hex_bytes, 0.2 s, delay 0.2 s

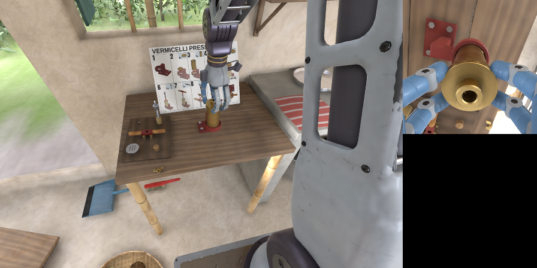R 46 383 522, -1 100 1, 45 1 -89, 42, tips 19 -29 146, 18 29 146, -18 29 146, -18 -29 146. Camera 568, 0 72 69, 100 0 0

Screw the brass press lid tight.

7FF7FF80681280450AA6C80080080080081C80180081B8018007E4801
